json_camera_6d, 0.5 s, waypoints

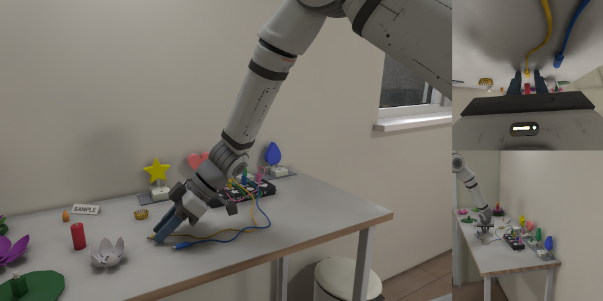R -146 181 610, -68 73 2, 23 24 -94, 26. Camera 339, -2 -97 -25
{"arm": {"position": [-0.146, 0.181, 0.610], "rotation": [0.698, 0.637, 0.327, 0.227, 0.237, -0.945], "gripper": 0.026}}

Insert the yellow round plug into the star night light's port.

{"arm": {"position": [-0.146, 0.182, 0.610], "rotation": [0.697, 0.635, 0.334, 0.233, 0.240, -0.942], "gripper": 0.000}}
